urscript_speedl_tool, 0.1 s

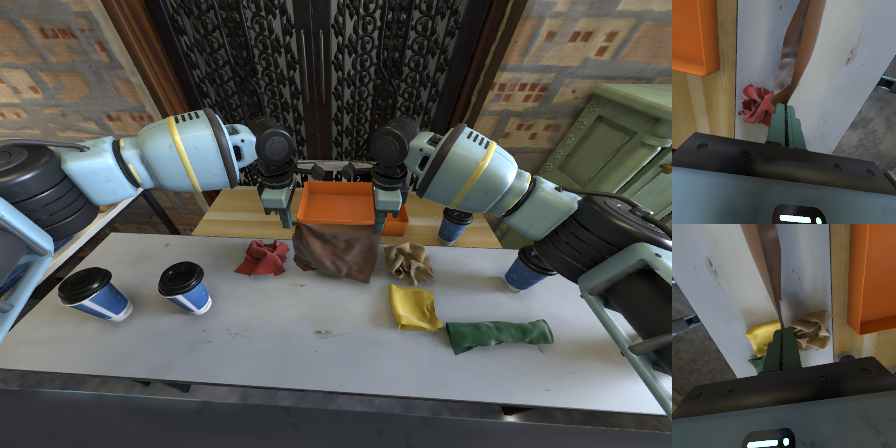R 105 387 386, -1 100 0, 6 0 100, 2. L -121 391 398, 0 100 0, -6 0 -100, 2. Base. Head 3 45. Camera 630, 0 71 71, 100 0 0

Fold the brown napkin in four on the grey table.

speedl(in_tool([0.010, 0.042, -0.108, 0.00, 0.00, 0.00]), a=5) # right
rq_move(249) # right
speedl(in_tool([-0.011, -0.048, -0.114, 0.00, -0.05, 0.02]), a=5) # left
rq_move(246) # left
set_base([0.000, 0.000, 0.00])
set_head([0.00, 0.00])
